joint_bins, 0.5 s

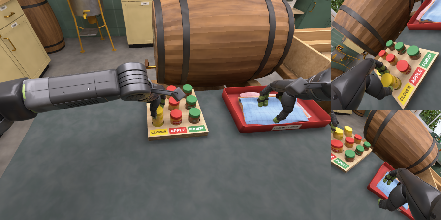R joints 89 83 -74 124 -107 69 -142, 435 -341 152, -1 0 -100, 100 9 -1, 52, tips 14 13 124, 24 79 125, 7 80 125, -10 41 66, -22 40 59. L joints 92 25 -89 105 55 -73 65, 508 1 92, 0 0 -100, -94 34 0, 36, tips 15 -21 124, 24 -72 126, 7 -73 125, -10 -43 56, -22 -42 51. Torso joints 244. Base. Head -3 42. Camera 118 -7 512, 68 -4 -73, -5 -100 0

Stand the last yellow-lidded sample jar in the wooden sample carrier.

128 128 128 128 128 128 128 138 128 128 128 128 128 128 128 128 128 128 128 128 128 128 128 126 127 127 128 125 129 129 58 128 128 128 128 128 128 128 128 128 128 128 128 128 128 128 128 128 128 128 128 128
